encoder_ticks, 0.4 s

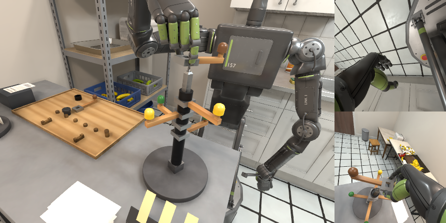R joints 88 31 -39 74 85 -99 3, 547 -157 1245, -13 19 -97, 74 68 3, 21, tips 17 21 124, 16 71 125, 7 45 63, -10 43 56, -22 42 51. L joints 21 21 -119 43 68 -42 68, 43 283 461, -87 5 -49, -47 -39 79, 50, tips 15 -14 125, 21 -79 126, 4 -80 125, -12 -80 122, -28 -82 109. Torso joints 458. Base. Camera 910 -71 1327, -82 -26 -51, -34 94 7
3048,2397,1606,2885,3020,927,2078,21,17,21,124,16,71,125,7,45,63,-10,43,56,-22,42,51,2293,2286,697,2534,2822,1568,2818,50,15,-14,125,21,-79,126,4,-80,125,-12,-80,122,-28,-82,109,458,0,0,2048

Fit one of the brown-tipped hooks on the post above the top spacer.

3017,2410,1633,2915,3072,910,2086,7,18,49,116,19,44,116,7,45,63,-10,42,56,-21,42,51,2293,2286,697,2534,2822,1568,2818,50,15,-14,124,21,-79,126,4,-79,125,-12,-79,122,-28,-82,109,458,0,0,2048
